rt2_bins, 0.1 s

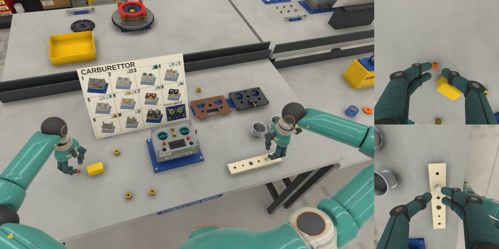R 416 -380 79, -1 0 -100, -100 -2 1, 18, tips 0 -18 146, 12 17 146, -12 17 146. L 566 361 45, -1 1 -100, 68 -73 -1, 19, tips 0 19 145, 12 -17 146, -12 -18 146. Base. Camera 24 136 932, 56 -22 -80, -29 -96 6

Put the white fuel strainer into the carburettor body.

0 128 128 127 128 128 128 219 128 128 128 128 128 128 128 128 128 128 128 128 128 128 128 216 128 128 128 128 128 128 128 128 128 128 128 128
